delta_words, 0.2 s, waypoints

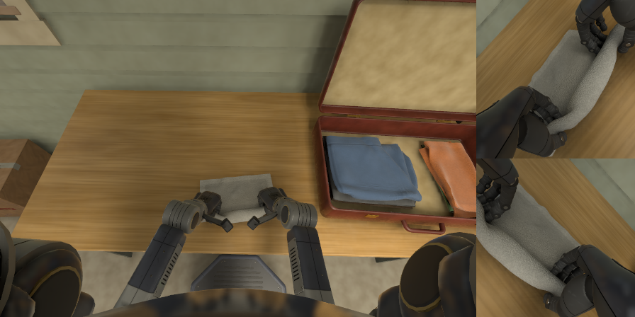R 93 739 223, -1 99 -11, -29 11 95, 26, tips 15 27 124, 21 67 125, 4 67 125, -12 68 122, -28 70 109. L -81 737 203, 0 98 -18, -31 -18 -93, 16, tips 15 -32 125, 21 -63 126, 4 -62 125, -13 -57 122, -28 -59 109. Base. Head 1 60. Camera 1561, 0 87 50, 100 0 0

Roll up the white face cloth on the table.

R right 1 up 1 away 3 tipnear 5 open 1t500500500m500500500l500500500 L right 1 up 1 away 3 tipnear 5 close 1t500499500i500500500m500500500r500501500l500501500 B500500500 E500499
